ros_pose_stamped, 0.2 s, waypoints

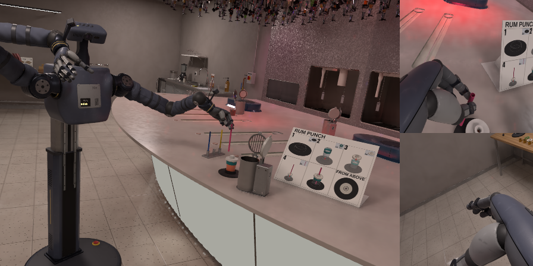R 448 -236 487, 71 43 -56, 48 -87 -7, 96, tips 15 -12 123, 21 106 124, 4 106 125, -13 107 122, -28 104 102. L 609 522 242, 70 -4 -71, -6 -100 0, 0, tips 15 -38 124, 16 -56 125, 6 -44 66, -10 -41 59, -21 -40 54. Base. Camera 1502 -870 584, -60 77 -23, 77 63 10
right_pose: {position: {x: 0.4480, y: -0.2359, z: 0.4868}, orientation: {x: -0.860, y: -0.206, z: -0.445, w: 0.144}}
right_gripper: {position: 0.0960}
right_thumb: {thumb_x: 0.0149, thumb_y: -0.0120, thumb_z: 0.1231}
right_index: {index_x: 0.0211, index_y: 0.1056, index_z: 0.1242}
right_middle: {middle_x: 0.0039, middle_y: 0.1063, middle_z: 0.1253}
right_ring: {ring_x: -0.0125, ring_y: 0.1067, ring_z: 0.1216}
right_little: {little_x: -0.0281, little_y: 0.1044, little_z: 0.1022}
left_pose: {position: {x: 0.6092, y: 0.5224, z: 0.2418}, orientation: {x: 0.925, y: -0.026, z: 0.379, w: 0.011}}
left_gripper: {position: 0.0000}
left_thumb: {thumb_x: 0.0149, thumb_y: -0.0376, thumb_z: 0.1243}
left_index: {index_x: 0.0160, index_y: -0.0564, index_z: 0.1254}
left_middle: {middle_x: 0.0064, middle_y: -0.0442, middle_z: 0.0664}
left_ring: {ring_x: -0.0096, ring_y: -0.0410, ring_z: 0.0592}
left_little: {little_x: -0.0213, little_y: -0.0401, little_z: 0.0541}
base: {forward: 0.0000, left: 0.0000, turn_left: 0.000}

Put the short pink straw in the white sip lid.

right_pose: {position: {x: 0.4475, y: -0.2362, z: 0.4868}, orientation: {x: -0.859, y: -0.206, z: -0.445, w: 0.145}}
left_pose: {position: {x: 0.6544, y: 0.5142, z: 0.2587}, orientation: {x: 0.923, y: -0.034, z: 0.382, w: 0.013}}
left_gripper: {position: 0.0002}
left_thumb: {thumb_x: 0.0158, thumb_y: -0.0442, thumb_z: 0.1224}
left_index: {index_x: 0.0168, index_y: -0.0514, index_z: 0.1240}
left_middle: {middle_x: 0.0063, middle_y: -0.0441, middle_z: 0.0661}
left_ring: {ring_x: -0.0097, ring_y: -0.0403, ring_z: 0.0597}
left_little: {little_x: -0.0209, little_y: -0.0401, little_z: 0.0543}
base: {forward: -0.0001, left: 0.0000, turn_left: 0.000}
